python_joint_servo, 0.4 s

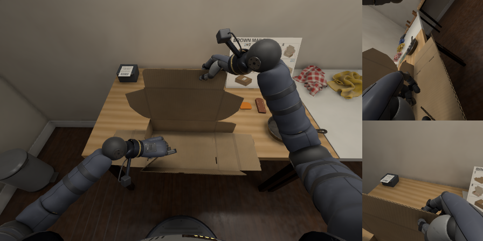R joints 47 24 -28 110 45 -86 59, 577 -72 1123, 3 57 -82, 100 -4 1, 0, tips 18 52 117, 21 64 125, 5 63 124, -13 63 122, -27 63 110. L joints 7 36 -34 118 55 -54 -50, 413 75 864, 32 -14 -94, -11 98 -19, 30, tips 16 -16 107, 16 -78 107, 6 -44 75, -10 -40 66, -21 -39 59. Torso joints 760. Base. Head 0 52. Camera 124 0 1464, 62 0 -79, 0 -100 0
right.servo_j([0.814, 0.428, -0.480, 1.928, 0.777, -1.497, 1.025])
right.gripper.move(0.000)
right.move_thumb(0.018, 0.052, 0.117)
right.move_index(0.021, 0.064, 0.125)
right.move_middle(0.005, 0.063, 0.124)
right.move_ring(-0.013, 0.063, 0.122)
right.move_little(-0.027, 0.063, 0.110)
left.servo_j([0.130, 0.629, -0.593, 2.059, 0.963, -0.943, -0.865])
left.gripper.move(0.030)
left.move_thumb(0.016, -0.016, 0.107)
left.move_index(0.016, -0.078, 0.107)
left.move_middle(0.006, -0.044, 0.075)
left.move_ring(-0.010, -0.040, 0.066)
left.move_little(-0.021, -0.039, 0.059)
torso.move(0.760)
base.move(0.000, 0.000, 0.000)
head.move(0.001, 0.906)

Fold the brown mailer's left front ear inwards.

right.servo_j([0.813, 0.425, -0.483, 1.921, 0.776, -1.502, 1.029])
right.move_thumb(0.019, 0.075, 0.101)
right.move_index(0.020, 0.047, 0.119)
right.move_middle(0.005, 0.048, 0.117)
right.move_ring(-0.012, 0.059, 0.121)
right.move_little(-0.027, 0.061, 0.109)
left.servo_j([0.074, 0.629, -0.681, 2.092, 0.882, -0.881, -0.971])
left.move_index(0.015, -0.078, 0.107)
left.move_ring(-0.010, -0.040, 0.067)
head.move(-0.002, 0.906)
